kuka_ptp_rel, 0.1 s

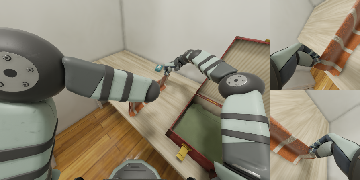R joints 119 23 37 49 20 -45 -66, 692 -231 124, 2 3 -100, 80 60 4, 0, tips 13 31 105, 18 43 106, 4 42 105, -10 38 102. L joints 148 -9 57 106 66 -20 42, 458 16 127, 1 0 -100, -87 -50 -1, 0, tips 12 -32 105, 17 -44 106, 4 -44 106, -11 -38 102. Torso joints 572. Base. Head 0 46. Camera 135 -2 526, 70 0 -72, 0 -100 0

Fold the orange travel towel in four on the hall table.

R: PTP_REL {A1 -1.34, A2 -0.58, A3 0.39, A4 -1.01, A5 -0.76, A6 0.53, A7 0.27}
L: PTP_REL {A1 -0.96, A2 0.22, A3 -1.07, A4 0.06, A5 -0.61, A6 1.21, A7 -0.10}
